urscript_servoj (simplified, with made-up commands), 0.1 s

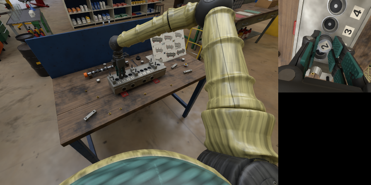R joints 118 31 47 93 -65 -63 -52, 812 -171 133, 1 0 -100, -99 -16 -1, 27. Torso joints 683. Base. Camera 124 -31 672, 63 -26 -73, -38 -92 0
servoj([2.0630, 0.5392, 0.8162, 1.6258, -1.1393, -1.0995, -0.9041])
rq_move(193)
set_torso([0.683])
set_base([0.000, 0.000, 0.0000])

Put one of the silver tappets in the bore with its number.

servoj([2.0573, 0.5373, 0.8112, 1.6269, -1.1427, -1.0912, -0.9022])
rq_move(204)
